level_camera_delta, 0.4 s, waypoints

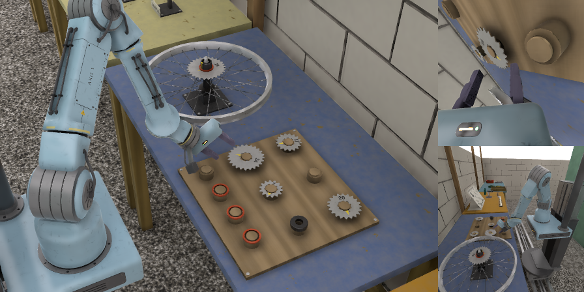R -16 1092 1164, 69 71 12, -71 70 -10, 51. Base. Camera 1949, 0 67 74, 100 1 0

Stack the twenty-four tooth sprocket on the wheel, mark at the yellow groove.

R510507502500499500477 B500500500
